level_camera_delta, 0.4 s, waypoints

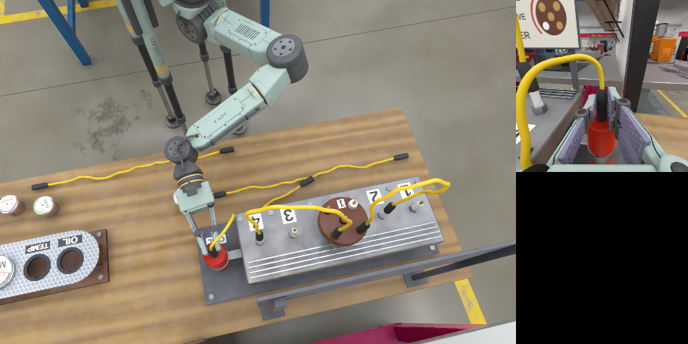R -120 849 165, 33 13 -94, -94 0 -33, 17. Base. Camera 1022, -1 92 38, 100 1 0

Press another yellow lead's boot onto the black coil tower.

R500501500505500502511 B500500500
